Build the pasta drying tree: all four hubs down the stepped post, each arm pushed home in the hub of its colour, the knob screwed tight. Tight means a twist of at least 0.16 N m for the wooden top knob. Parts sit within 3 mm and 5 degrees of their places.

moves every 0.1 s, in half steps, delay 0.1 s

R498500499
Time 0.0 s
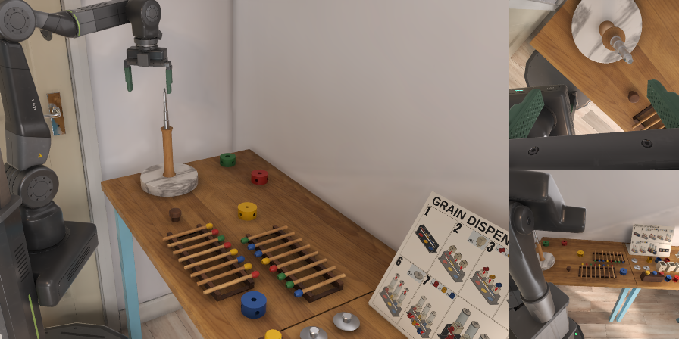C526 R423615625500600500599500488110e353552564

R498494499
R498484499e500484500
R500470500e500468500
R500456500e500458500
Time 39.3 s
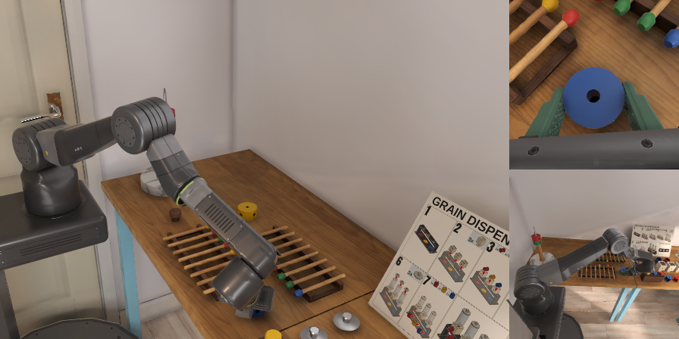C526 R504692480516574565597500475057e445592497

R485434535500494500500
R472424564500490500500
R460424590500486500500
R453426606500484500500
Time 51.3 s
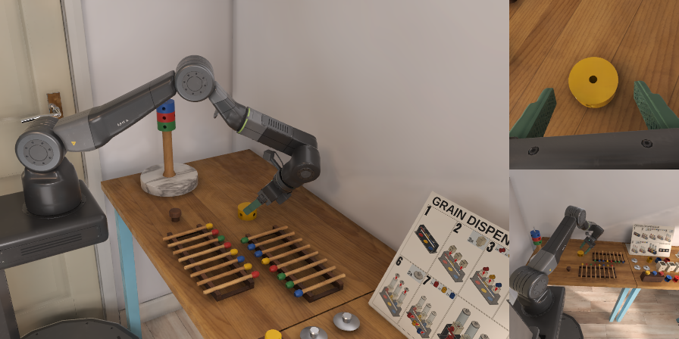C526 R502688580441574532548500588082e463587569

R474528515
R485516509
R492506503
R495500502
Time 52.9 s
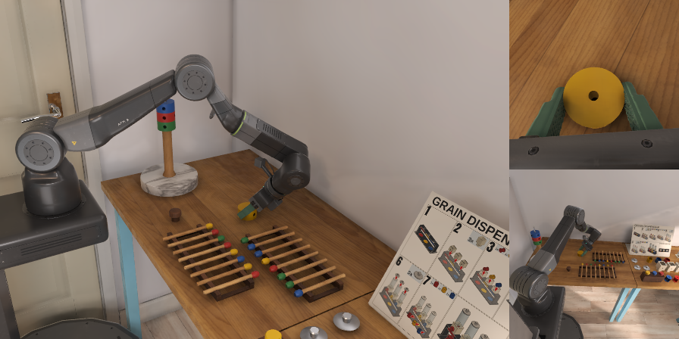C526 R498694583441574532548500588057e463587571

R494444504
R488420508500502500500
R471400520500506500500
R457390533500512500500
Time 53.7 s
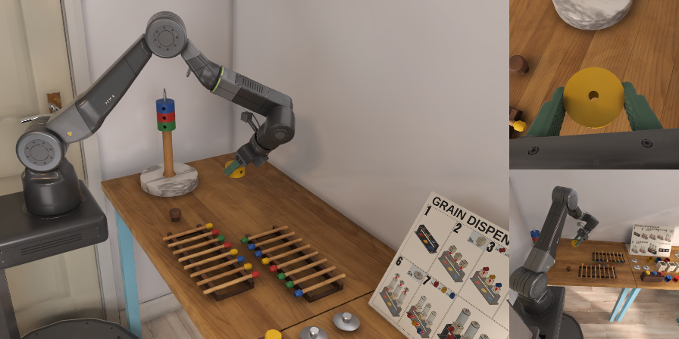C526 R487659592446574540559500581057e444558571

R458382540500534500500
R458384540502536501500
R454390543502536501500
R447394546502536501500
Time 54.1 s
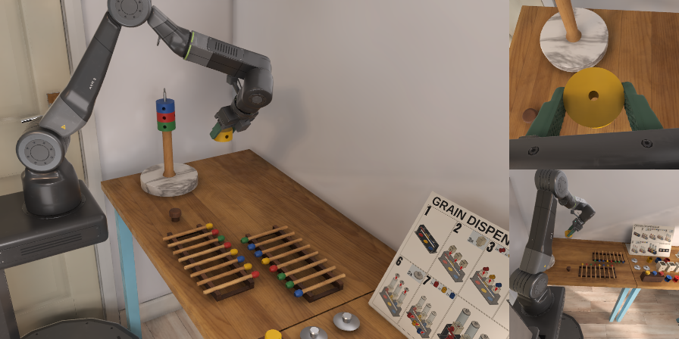C526 R478635601458574552578499563057e423540569

R435404552500534500500
R424416558500532500500
R413432562500530500500
R405446565500526500500
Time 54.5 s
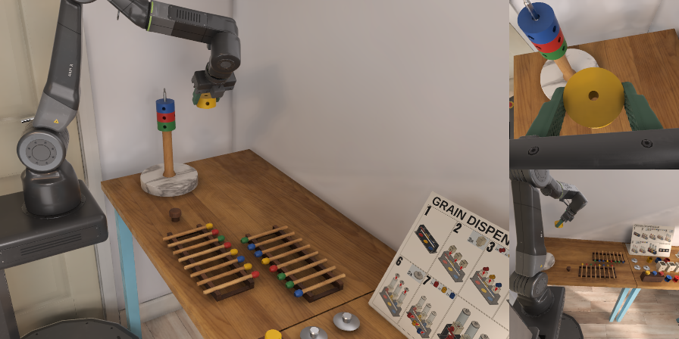C526 R465614612473574561591499541057e397528567

R400462567500520500500
R400474567500518500500
R410488559502514501500
R425500545502508501500
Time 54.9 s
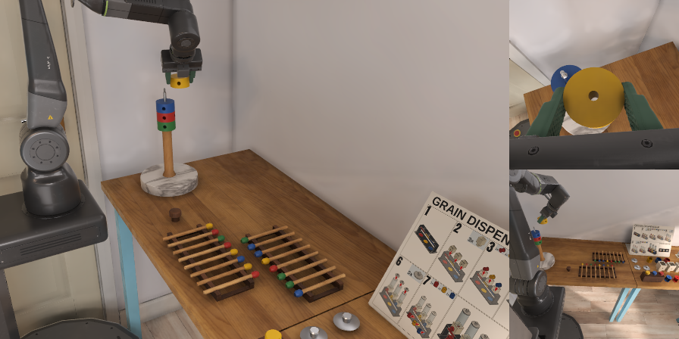C526 R444605627484574565597499524057e371523562

R455512528500504500500
R482516512
R497512503
hold
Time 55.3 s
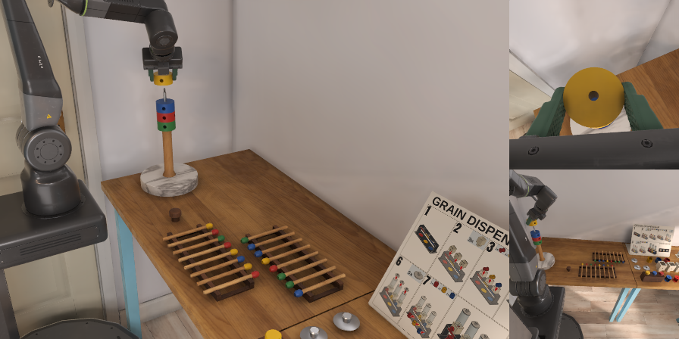C526 R433607633487574566598499520057e364523558

hold
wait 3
R501502498
hold
hold
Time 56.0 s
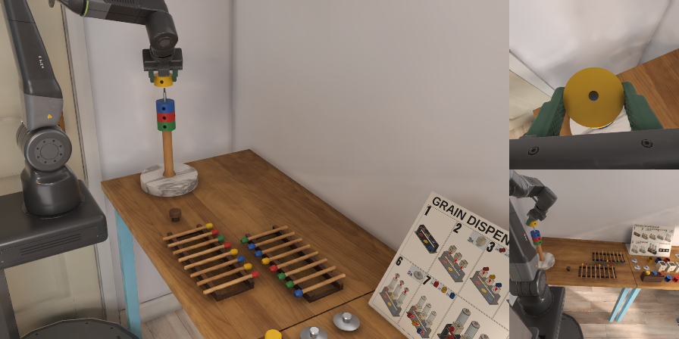C526 R433608633487574566598499520057e364523559

hold
R502500501
R504504502
R502512501
R500518500
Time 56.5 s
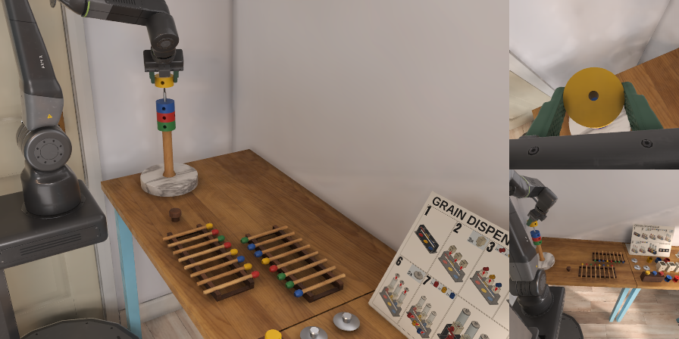C526 R433609634487574566598499520057e365523559

R498520499
R500520500
R500512500
hold
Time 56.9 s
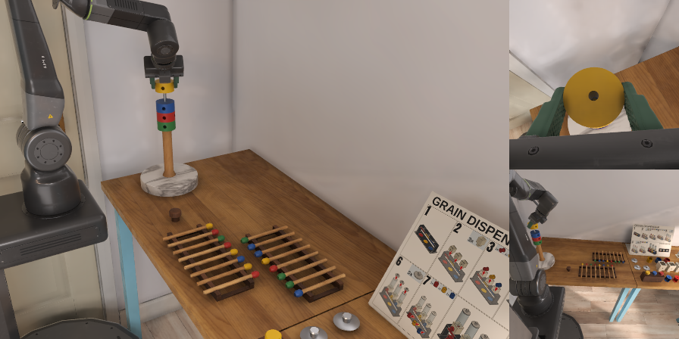C526 R433613634487574566598499520057e367523560

hold
R498500499
R498504499
R498508499
R500512500499502502500
R500512500
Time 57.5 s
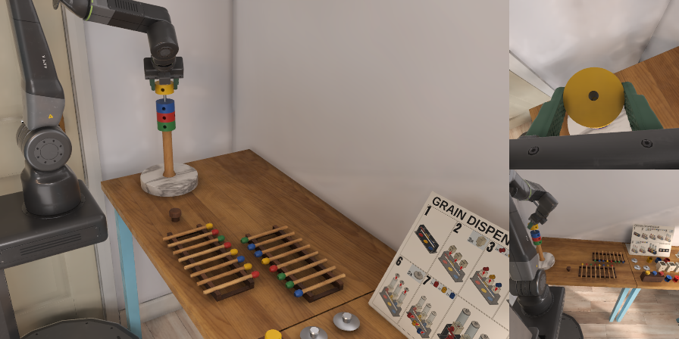C526 R433614633487574566598499520057e367523561

R500510500500500500500
R498510499
R498510499
R500510500
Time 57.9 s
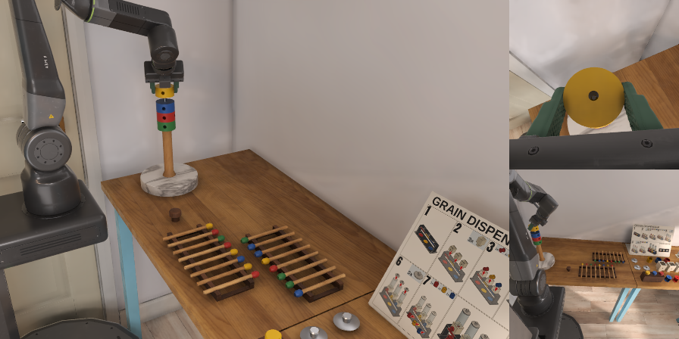C526 R433617633487574566598500519057e369523562

R500510500
R500510500
R498510499
R498512499
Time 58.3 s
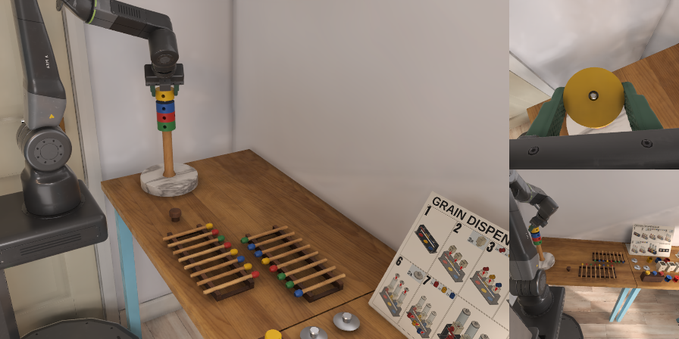C526 R433619633487574566598500519057e370523562

R500512500
R500510500
hold
hold
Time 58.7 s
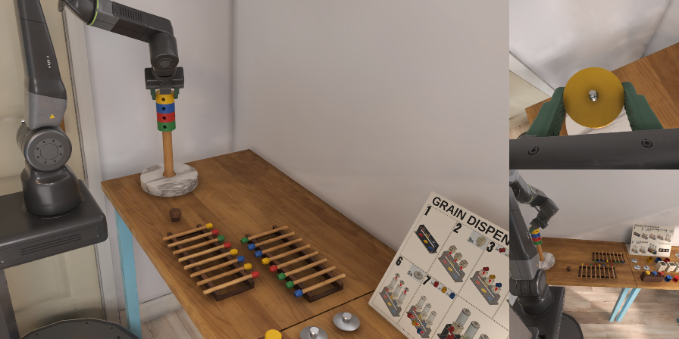C526 R433621633487574566598500519057e371523563

R500500500
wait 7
R500500500500500500525
R500502500
R498504499
hold
hold
hold
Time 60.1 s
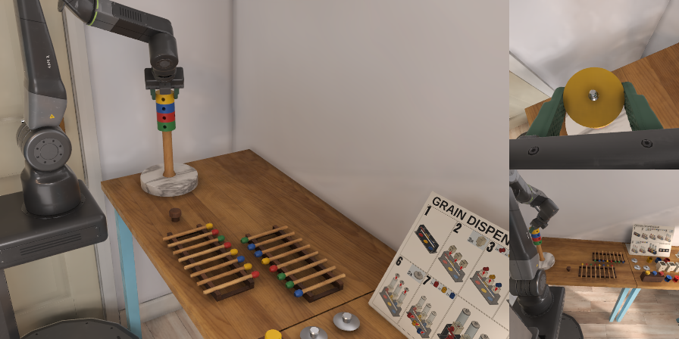C526 R433621633487574566598500519057e371523563

hold
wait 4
R500498500
hold
hold
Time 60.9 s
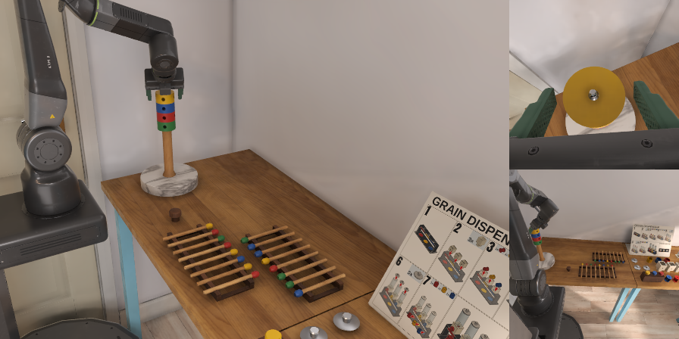C526 R433622633487574566598500519082e371523563

R499498497
R501490492
R504480482
R507468466
R513464451500502500500
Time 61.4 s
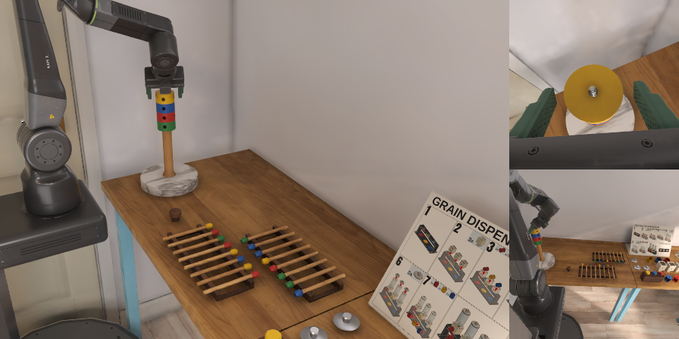C526 R433620632487574566598500520082e370523562

R528488436498506499500
R547520424497510501500
R561542411496516500500
R570550402494520499500
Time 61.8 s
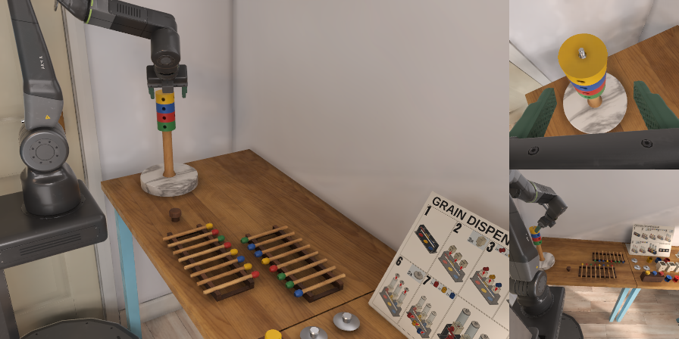C526 R440617618490575566599500515082e369523561

R571554396494520499500
R572556396494522499460
R574558397494524499460
R574556397494526499460
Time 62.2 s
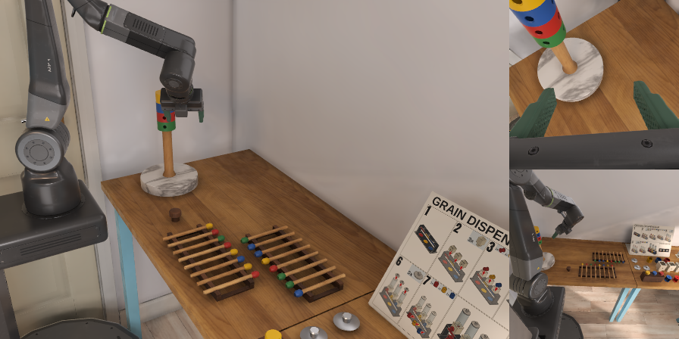C526 R455629596500577564600500500082e382524561

R576556398491526500460
R575558400491528500474
R577558401491530500500
R579558402491534500500
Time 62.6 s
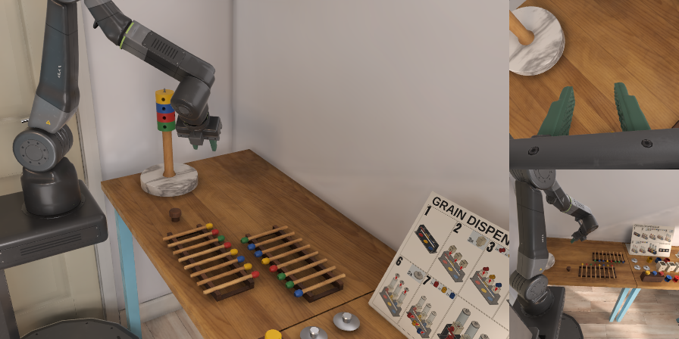C526 R471641574511580559598501481042e399528557

R579558402490536502500
R580556404489538504500
R580556404489540504500
R581556407489542504500
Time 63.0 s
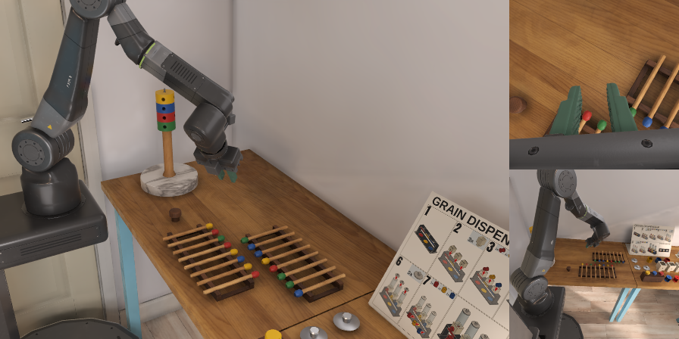C526 R488653553523584549590501457026e415536549

R581558407489540506500
R579556406489538506500
R577556405491536505500
R576556403494534504500
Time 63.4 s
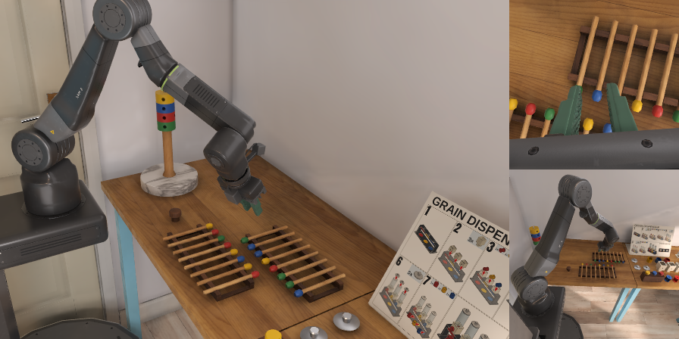C526 R506666532531588535574501433026e430546541

R577556401494528504500
R573554401494524504500
R563548412497518503500
R552540427497514501500
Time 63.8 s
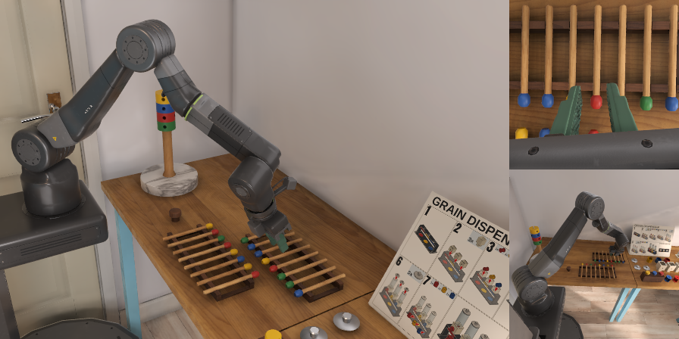C526 R522678510534591525558501419026e443561532

R537528451498510499500
R521516472498506499500
R509504489498504499500
hold
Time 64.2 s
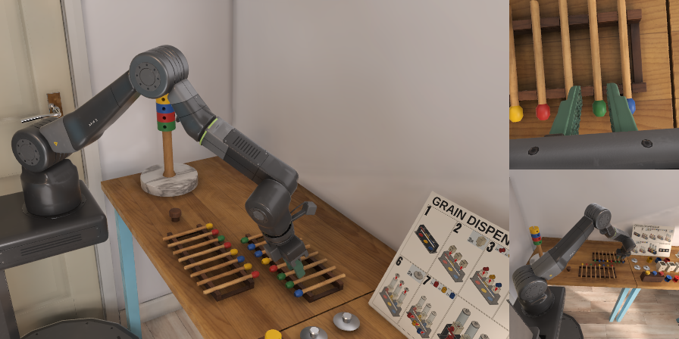C526 R530685499534591522552501414026e449572526

hold
hold
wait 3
R495496502
hold
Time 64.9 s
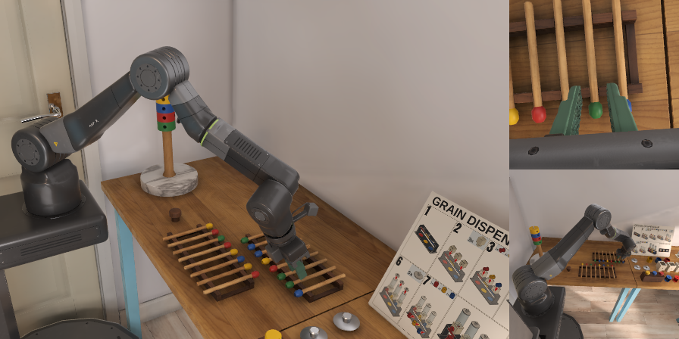C526 R531685498535591521551500414026e449572526

hold
hold
R506502505
R515506511
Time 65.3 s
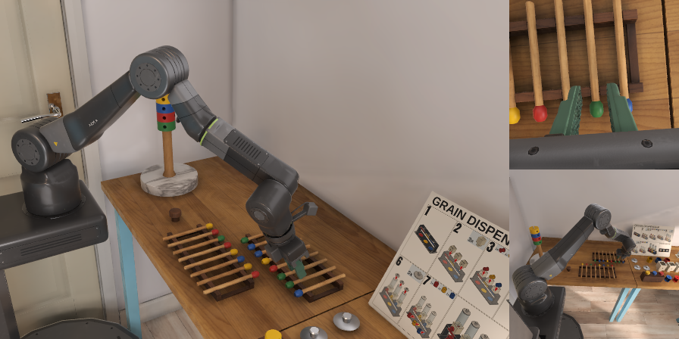C526 R531685498535591521551500414026e449572526

R529516519
R539524526
R539532526
R532534521
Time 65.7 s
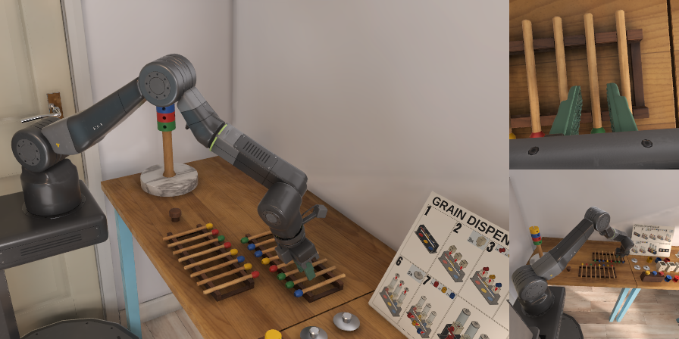C526 R538690503535591521551500414026e453577528

R518526513
R510514507
R503504503
R499500502
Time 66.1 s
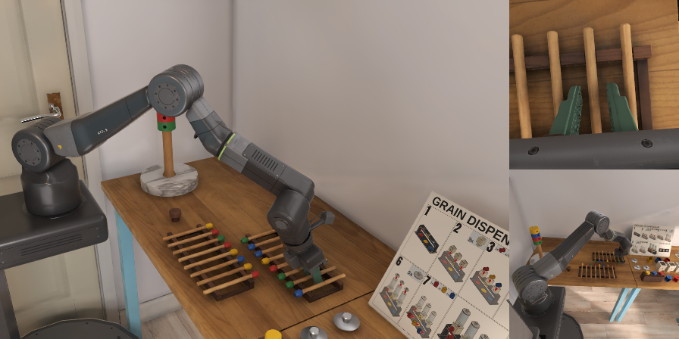C526 R542695505535591521551500414026e457583529

hold
hold
R497498501500500500474
hold
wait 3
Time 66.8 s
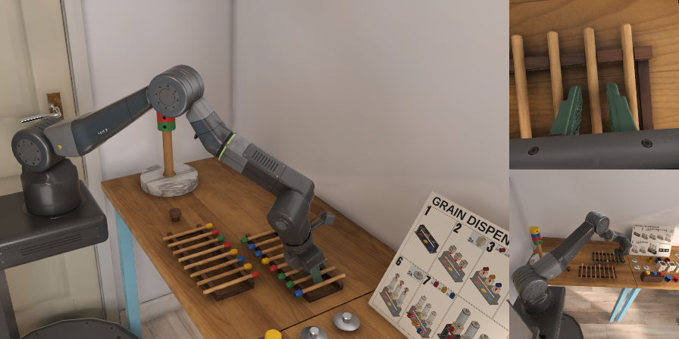C526 R542695505535591521551500414016e457583529

hold
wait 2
R497484501
R497470503500498500500
R486458516500490500500
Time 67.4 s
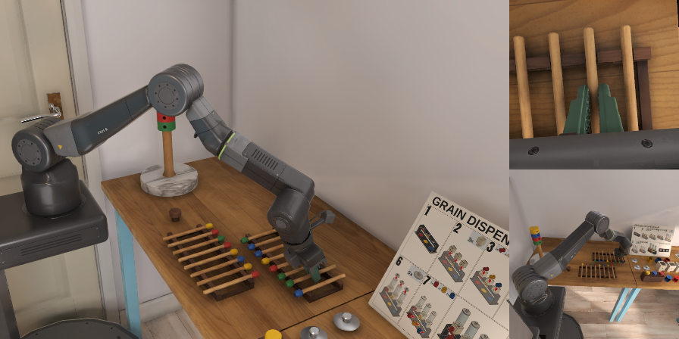C526 R542693505535591521551500414009e457583530

R473454536500482500500
R455450561500470500500
R439452582500456500500
R431454592500450500500
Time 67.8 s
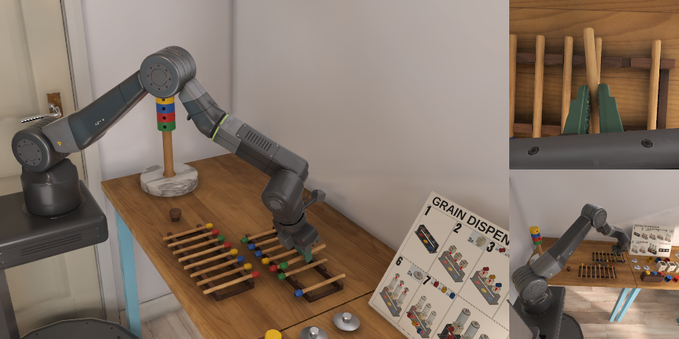C526 R535684515531591526565500424009e453573533

R429454595500446500500
R426454596502444501500
R426456596502442501500
R427458595500442500500
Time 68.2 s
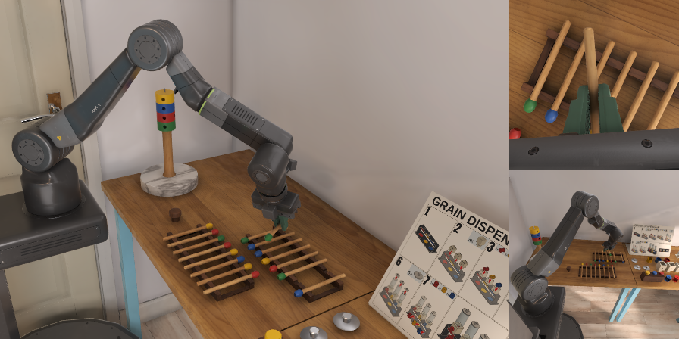C526 R520674535518591536590500456009e445561541

R428458593499442502500
R428458593499440502500
R429460591502438501500
R428460588502436501500
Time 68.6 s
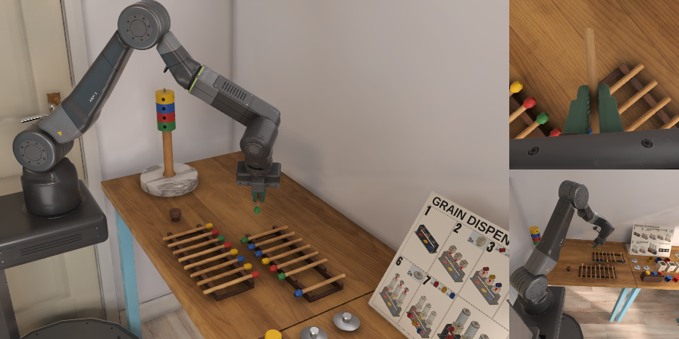C526 R505665556501592540600500499009e438551552

R429462585500434500500
R429462585500434500500
R433462582499434502500
R434462580499434502500
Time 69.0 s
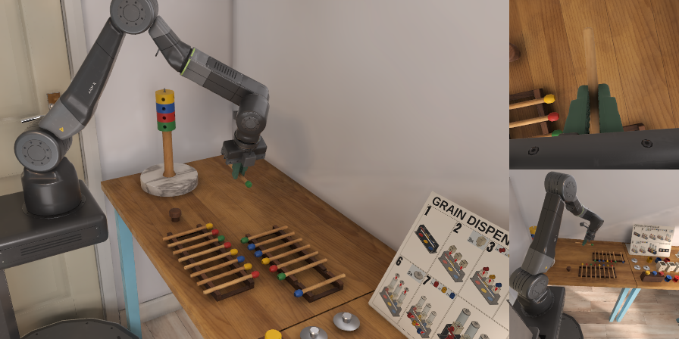C526 R490657574482592536589500546009e430545562

R432464579500432500500
R431464577502432501500
R433464577502434501500
R435464578500436500500
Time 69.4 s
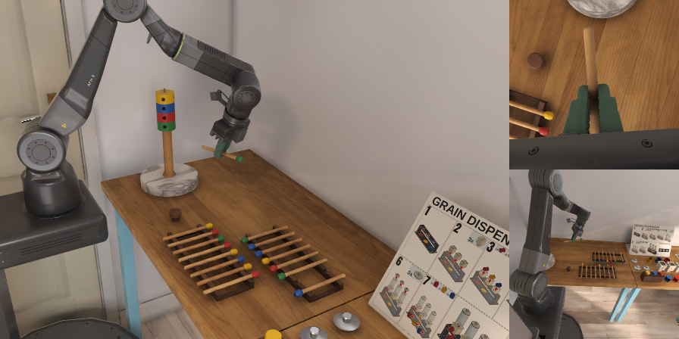C526 R476650591466592522555500584009e422540573

R433464577500438500500
R440468570502446501500
R451472557501456503500
R465480539499470502500
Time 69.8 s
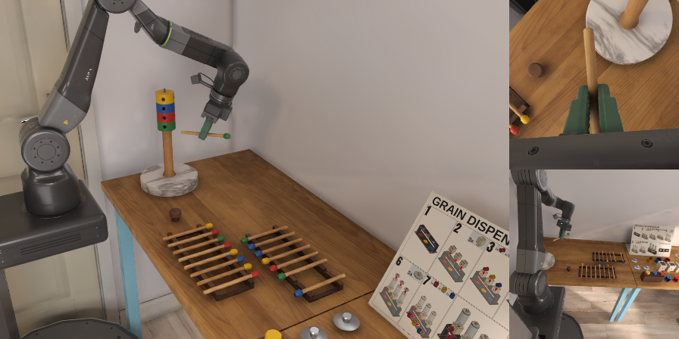C526 R462642608460591504510500599009e411536584

R479488523500482500500
R489494510
R497496503502498501500
hold
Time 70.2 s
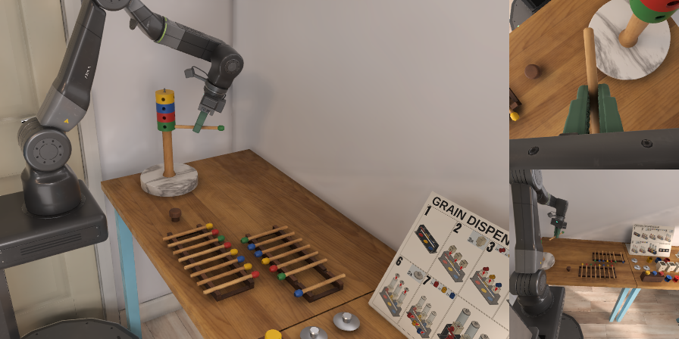C526 R459640611459591501502500600009e409536586

R499500497
R498500499
R496502509
R497506523
